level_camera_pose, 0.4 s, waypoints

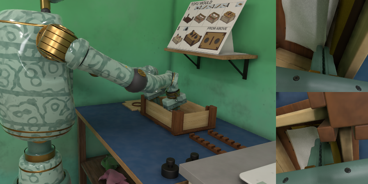R 210 433 1258, 25 96 12, -86 28 -43, 2. L 123 433 1437, 25 96 13, -86 28 -42, 2. Base. Camera 1307, 1 23 97, 100 -2 0
R553608564525596512414528457002 L531608609525596513414528458002 B500500500

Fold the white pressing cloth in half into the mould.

R552608564525596512414528457017 L531608609525596513414528458017
